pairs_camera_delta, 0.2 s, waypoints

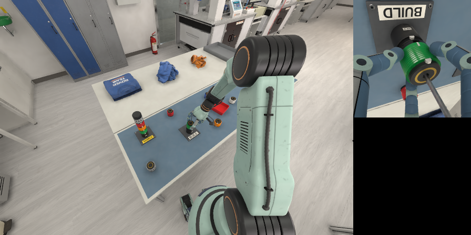R 106 44 778, -37 64 68, -92 -12 -38, 45, tips 0 -21 148, 31 17 149, -31 17 149. Base. Camera 730, 0 -62 -79

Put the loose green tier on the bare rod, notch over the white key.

position x=+0 y=+8 z=+9 rotation rx=+0.1 ry=+0.0 rz=+0.0 grip=-15 thumb thumb_x=+0 thumb_y=+1 thumb_z=+0 index index_x=-5 index_y=-2 index_z=-1 middle middle_x=+6 middle_y=-2 middle_z=-1 | base forward=+0 left=+0 turn_left=+0.0
